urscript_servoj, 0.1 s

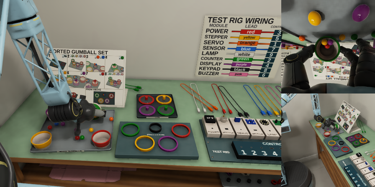R joints -21 55 -13 128 9 -51 -74, 731 54 56, 78 -6 -62, 10 99 4, 70, tips 0 -50 176, 30 95 176, 0 43 178, -30 95 176. Torso joints 589. Camera -47 -240 679, 84 7 -54, 9 -100 1
servoj([-0.3633, 0.9560, -0.2247, 2.2315, 0.1519, -0.8948, -1.2860])
rq_move(138)
set_thumb([0.000, -0.050, 0.176])
set_index([0.030, 0.095, 0.176])
set_middle([0.000, 0.043, 0.178])
set_ring([-0.030, 0.095, 0.176])
set_torso([0.589])

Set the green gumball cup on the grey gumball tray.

servoj([-0.3775, 0.9954, -0.2363, 2.2055, 0.1839, -0.9738, -1.2930])
rq_move(163)
set_thumb([0.000, -0.040, 0.175])
set_middle([0.000, 0.028, 0.175])
